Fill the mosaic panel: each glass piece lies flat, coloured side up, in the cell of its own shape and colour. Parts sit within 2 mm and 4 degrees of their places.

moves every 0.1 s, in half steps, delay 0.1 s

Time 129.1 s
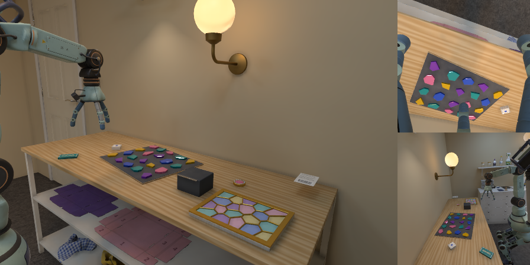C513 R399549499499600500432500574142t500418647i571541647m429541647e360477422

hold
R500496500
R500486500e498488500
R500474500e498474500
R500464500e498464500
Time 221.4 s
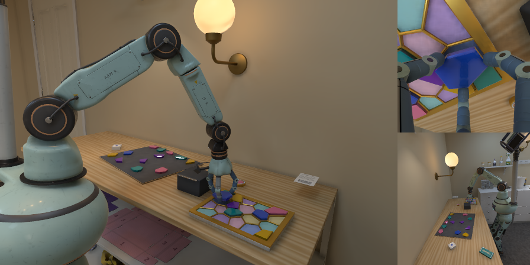C513 R529610470510599504526493596059t500463646i532518646m467518646e476476451

hold
R500500500
hold
Rt500506498i493496498m508495498
R500500500t500502500i497499500m503498500
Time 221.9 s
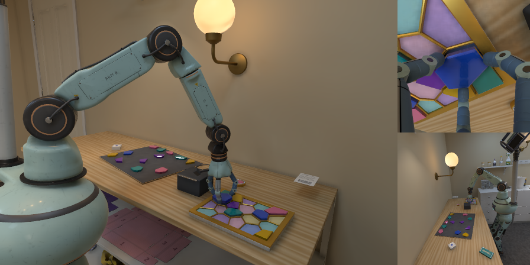C513 R529611470510599504526493596059t500463646i533518646m467518646e476476451

R500502500498500500500t500499500i501501500m499501500
Rt500497500i503502500m497502500
Rt500495500i504503500m496502500
R500494500t500495500i504503500m496503500
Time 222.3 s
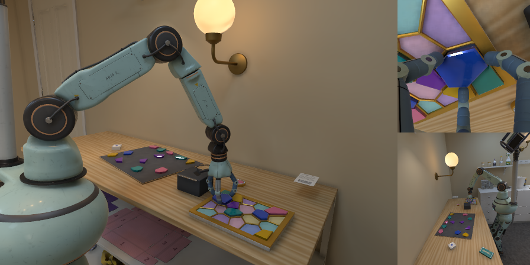C513 R529611470510599504526494596063t500461646i534520646m465520647e476477451

R500484500m497502500
R500464500
R495446503
R481430519500504502500
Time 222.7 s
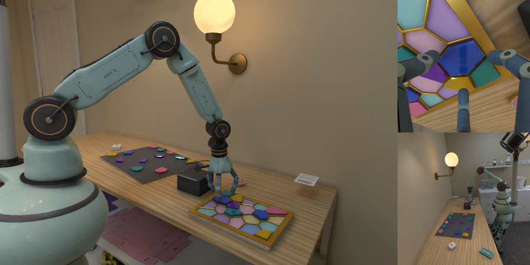C513 R529606470510599504526494596071t500456646i538522646m462522647e475474451

R461424540500508502500
R439448567502514502500
R422478585501516504500
R417494592501518504500
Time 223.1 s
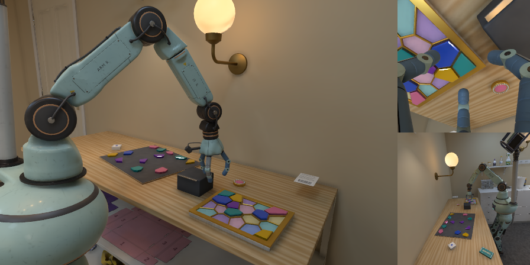C513 R516593484509600503535494594072t500456646i538522646m462522647e462463455

R417498592501518504500
R414500594501518504500
R415502592501518504500
R415500592501518504500
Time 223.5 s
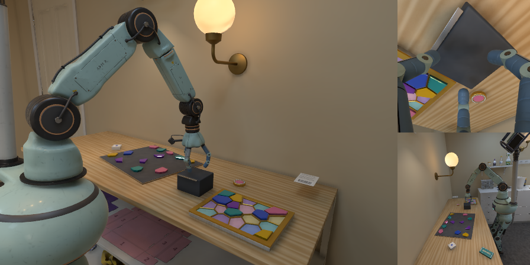C513 R499592502507600502546494589072t500456646i538522646m462522647e455462463

R417500592501518504500
R414500594501518504500
R415500592501518504500
R417500592501518504500
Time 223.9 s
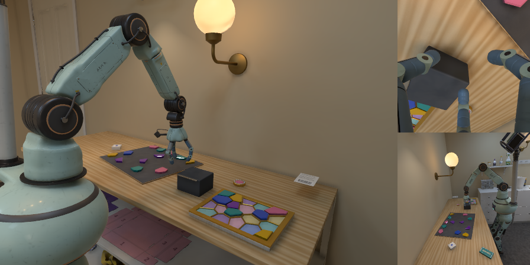C513 R478592525505600502559496580072t500456646i538522646m462522647e443464476

R417500590499518504500
R417500590499518504500
R415500592501518504500
R415500592501518504500
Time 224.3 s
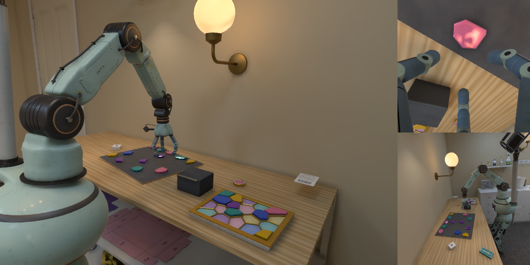C513 R459592545503600500570498571072t500456646i538522646m462522647e434469486

R417500592501516504500
R417502592501516504500
R415506592501518504500
R419520586502514502500
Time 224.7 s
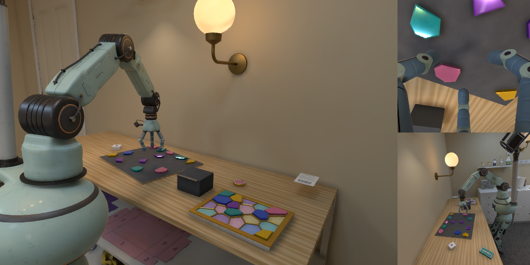C513 R440593565500600500579500561072t500456646i538522646m462522647e425478497

R429538578500508502500
R453554551500504502500
R478562527
R493550509
